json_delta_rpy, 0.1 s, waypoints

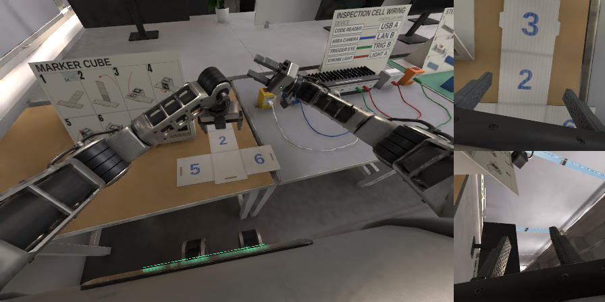R 591 -179 970, 38 87 31, -51 -8 86, 61. L 488 -55 814, 26 -10 -96, -10 -99 8, 110. Base. Head -9 55. Camera 111 -12 1212, 57 -9 -82, -16 -99 0

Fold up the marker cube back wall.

{"right": {"position": {"x": 15.3, "y": 8.6, "z": -3.4}, "rotation": {"roll": -3.8, "pitch": -2.7, "yaw": 2.1}, "grip": 0.54}, "left": {"position": {"x": 5.1, "y": -0.3, "z": -13.7}, "rotation": {"roll": 2.0, "pitch": 1.5, "yaw": 2.9}}, "base": {"forward": -0.6, "left": -0.1, "turn_left": 0.0}, "head": {"pan": -0.6, "tilt": -0.6}}
